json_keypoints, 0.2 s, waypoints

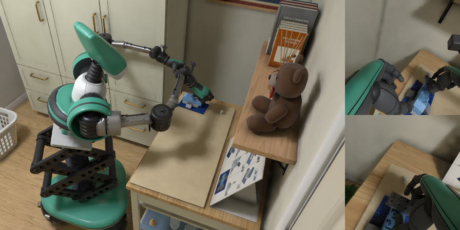R 689 65 72, 17 23 -96, 81 -58 0, 27, tips 16 17 107, 17 74 108, 6 44 69, -10 40 61, -21 40 55. L 607 202 134, 21 -80 -56, -96 -26 1, 28, tips 15 -17 124, 15 -76 125, 7 -44 74, -10 -40 66, -21 -39 60. Base. Camera 219 -1163 1057, 18 74 -65, 98 -20 5
{"right": {"points": [668.8, 37.0, 187.3, 670.2, 78.7, 72.4, 708.7, 51.2, 72.6], "thumb": [16.4, 16.6, 106.8], "index": [16.8, 74.1, 107.6], "middle": [6.2, 43.8, 68.5], "ring": [-9.9, 40.2, 61.3], "little": [-21.5, 39.8, 55.2]}, "left": {"points": [581.9, 297.8, 201.2, 584.3, 195.7, 133.8, 630.5, 208.3, 133.3], "thumb": [15.0, -17.1, 124.5], "index": [15.0, -76.1, 125.1], "middle": [6.6, -43.9, 74.1], "ring": [-9.8, -40.3, 65.7], "little": [-21.0, -38.8, 59.6]}, "base": [0.0, 0.0, 0.000]}

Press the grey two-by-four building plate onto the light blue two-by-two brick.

{"right": {"points": [668.5, 36.8, 187.1, 669.7, 78.7, 72.2, 708.9, 50.8, 72.5], "thumb": [15.3, 15.9, 106.9], "index": [16.7, 74.4, 107.4], "middle": [6.2, 43.8, 73.5], "ring": [-9.9, 40.2, 63.3], "little": [-21.5, 39.8, 57.2]}, "left": {"points": [582.1, 297.6, 201.2, 584.3, 195.5, 133.8, 630.7, 208.2, 133.3], "thumb": [15.2, -16.9, 124.5], "middle": [6.6, -43.9, 74.2], "ring": [-9.8, -40.1, 65.4], "little": [-21.6, -38.9, 59.9]}}
